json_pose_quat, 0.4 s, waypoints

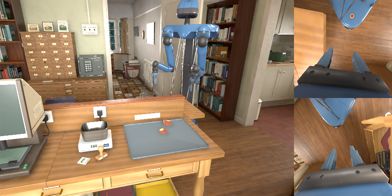R 270 -250 97, 0 0 -100, 77 64 0, 43. L 270 250 96, 0 0 -100, -76 64 0, 62. Base. Camera 1995 944 642, -75 -57 -34, -61 79 0
{"right": {"position": [0.270, -0.250, 0.097], "rotation": [0.000, -0.425, -0.905, 0.002], "gripper": 0.043}, "left": {"position": [0.270, 0.250, 0.096], "rotation": [0.003, -0.422, 0.907, 0.000], "gripper": 0.062}, "base": [0.000, 0.000, 0.000]}

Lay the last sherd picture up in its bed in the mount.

{"right": {"position": [0.270, -0.251, 0.096], "rotation": [0.001, -0.425, -0.905, 0.002]}, "left": {"position": [0.270, 0.249, 0.096]}, "base": [-0.020, 0.074, -0.082]}
